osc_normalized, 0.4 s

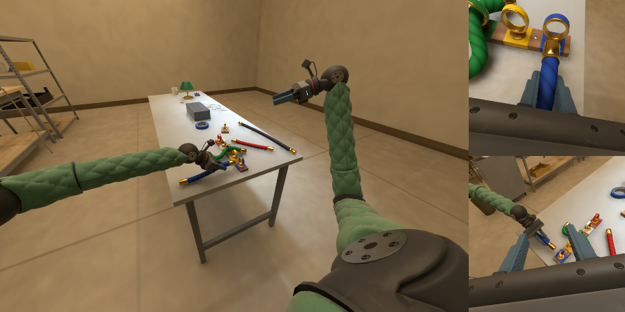R 619 -529 377, 60 70 -39, 76 -65 0, 60. L 719 -322 49, 2 -77 -64, -100 4 -8, 23. Camera 138 -51 543, 72 -42 -56, -50 -86 0

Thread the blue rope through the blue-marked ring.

[0.000, 0.000, 0.000, 0.000, 0.000, 0.000, -0.08, -0.020, -0.204, -0.035, -0.135, 0.004, 0.009, 1.00]
